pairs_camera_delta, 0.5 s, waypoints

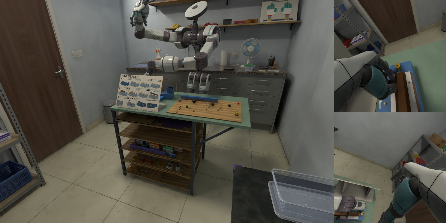R -245 -788 1526, 4 91 41, -62 34 -70, 119, tips 21 -14 152, 30 130 154, 6 130 155. L -217 -230 1702, 15 90 40, 99 -15 -2, 10, tips 28 -46 152, 33 -77 153, 8 -76 154. Base. Camera 1395, -4 -91 -41

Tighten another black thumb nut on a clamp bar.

R: position x=-2 y=+1 z=+1 rotation rx=+0.0 ry=+0.1 rz=+0.0 thumb thumb_x=+0 thumb_y=+0 thumb_z=+0 | L: position x=-2 y=+2 z=+2 rotation rx=+0.7 ry=+5.8 rz=+2.9 grip=-10 thumb thumb_x=-3 thumb_y=-27 thumb_z=-11 index index_x=-2 index_y=+11 index_z=-4 middle middle_x=+1 middle_y=+13 middle_z=-6 | base forward=+0 left=+0 turn_left=+0.0
